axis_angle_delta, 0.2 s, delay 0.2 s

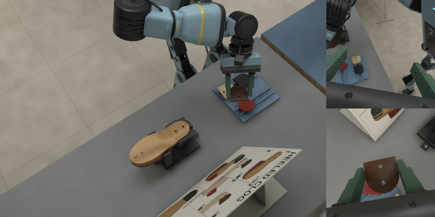R 543 -278 160, 46 -32 -83, -57 -82 0, 55. L 404 59 341, -34 -84 -43, -85 47 -25, 110. Camera 871 -737 1026, -43 24 -87, 59 80 -7

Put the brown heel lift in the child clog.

right position: -0.6 -5.2 1.4; rotation: -0.01 0.02 -1.00 17.9; gripper: 4.3
left position: 0.0 0.0 0.0
